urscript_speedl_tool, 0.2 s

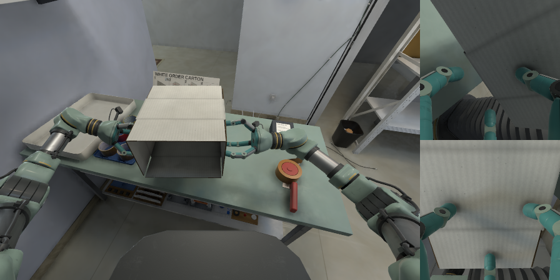R 62 423 405, -100 0 1, -1 87 -50, 100, tips 0 -59 147, 50 29 147, -50 29 147. L -263 471 450, 91 42 1, 42 -91 0, 80, tips 0 47 147, 42 -24 147, -42 -24 147. Base. Head 0 46. Camera 710, 0 72 69, 100 0 0

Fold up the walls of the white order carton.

speedl(in_tool([-0.001, 0.000, 0.002, 0.00, 0.00, 0.00]), a=5) # right
rq_move(76) # right
set_thumb([0.000, 0.000, 0.000]) # right
set_index([0.000, 0.000, 0.000]) # right
set_middle([0.000, 0.000, 0.000]) # right
speedl(in_tool([0.000, 0.000, 0.000, 0.00, 0.00, 0.00]), a=5) # left
rq_move(103) # left
set_thumb([0.000, 0.000, 0.000]) # left
set_index([0.000, 0.000, 0.000]) # left
set_middle([0.000, 0.000, 0.000]) # left
set_base([0.002, -0.003, 0.01])
set_head([0.00, 0.00])
